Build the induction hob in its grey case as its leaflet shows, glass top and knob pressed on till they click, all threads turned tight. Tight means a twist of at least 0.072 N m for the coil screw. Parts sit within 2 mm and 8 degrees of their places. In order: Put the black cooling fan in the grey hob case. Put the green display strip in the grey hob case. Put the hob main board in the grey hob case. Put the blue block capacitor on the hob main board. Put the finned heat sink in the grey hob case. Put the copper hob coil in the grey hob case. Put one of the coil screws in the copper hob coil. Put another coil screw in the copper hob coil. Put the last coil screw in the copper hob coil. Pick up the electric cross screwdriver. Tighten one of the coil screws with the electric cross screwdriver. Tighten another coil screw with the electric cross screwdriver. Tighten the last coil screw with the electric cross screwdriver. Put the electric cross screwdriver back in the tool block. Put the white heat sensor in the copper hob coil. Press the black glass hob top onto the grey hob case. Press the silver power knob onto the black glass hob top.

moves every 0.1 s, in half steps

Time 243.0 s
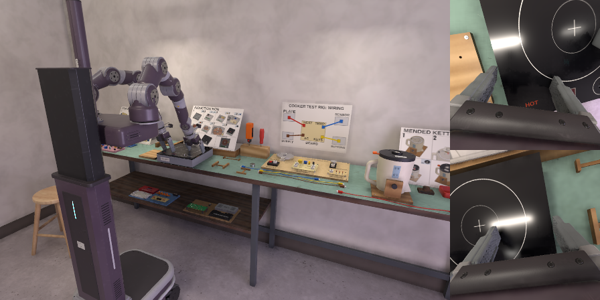C517 R450629655520587546590503456094e427523589 L405632664529595508566486427094e369514634

hold
R482498505
hold
hold
R483502506499496507500 L516504492495508496500
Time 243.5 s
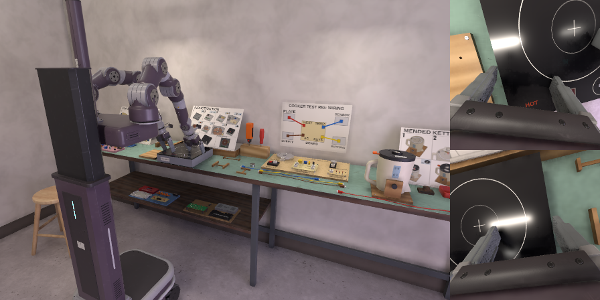C517 R450630655520587546590503456094e427524589 L405632664529595509566487426094e369515634

R483508506 L516508492494508497500
R483512506497498508500 L515512490494508497500
R483516506497498508500 L515516490494508497500
R485514506
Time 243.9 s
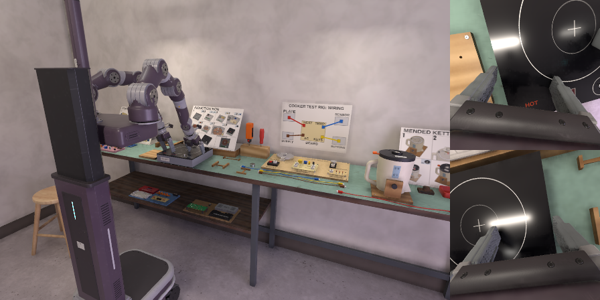C517 R450631655518588544590504456094e428523592 L405632664527596509567487427094e369515635

hold
hold
R493510504 L508512494
R501506502 L500508496
